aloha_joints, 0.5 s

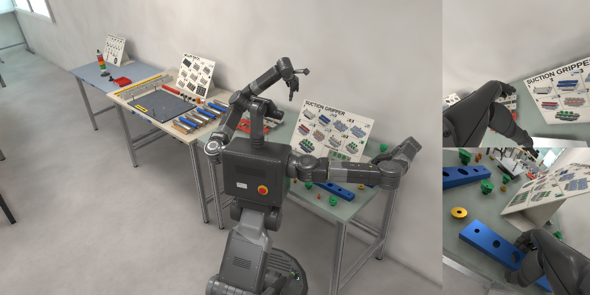R joints 110 85 -109 74 130 -79 -84, 407 -529 872, 0 0 -100, 39 92 0, 54, tips 15 12 124, 21 81 126, 4 81 125, -12 82 122, -27 84 109. L joints 117 0 -55 72 61 -115 60, 503 -40 1214, 0 0 -100, -100 0 0, 96, tips 15 12 123, 21 -106 124, 4 -106 125, -13 -107 122, -28 -104 102. Torso joints 220. Base. Camera -1193 -496 2066, 73 40 -55, 42 -90 -11
[2.037, 0.005, -0.961, 1.255, 1.057, -2.014, 1.041, 1.00, 0.015, 0.012, 0.123, 0.021, -0.106, 0.124, 0.004, -0.106, 0.125, -0.013, -0.107, 0.122, -0.028, -0.104, 0.102, 1.912, 1.488, -1.908, 1.291, 2.261, -1.371, -1.469, 0.56, 0.015, 0.012, 0.124, 0.021, 0.081, 0.126, 0.004, 0.081, 0.125, -0.012, 0.082, 0.122, -0.027, 0.084, 0.109, 0.220, 0.000, 0.000, 0.000]

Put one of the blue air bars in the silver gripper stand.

[2.037, 0.005, -0.961, 1.256, 1.057, -2.014, 1.041, 1.00, 0.015, 0.012, 0.123, 0.021, -0.106, 0.124, 0.004, -0.106, 0.125, -0.013, -0.107, 0.122, -0.028, -0.104, 0.102, 1.907, 1.487, -1.910, 1.289, 2.264, -1.366, -1.475, 0.46, 0.015, 0.018, 0.124, 0.021, 0.076, 0.126, 0.004, 0.077, 0.125, -0.012, 0.076, 0.122, -0.027, 0.078, 0.109, 0.220, 0.000, 0.000, 0.000]
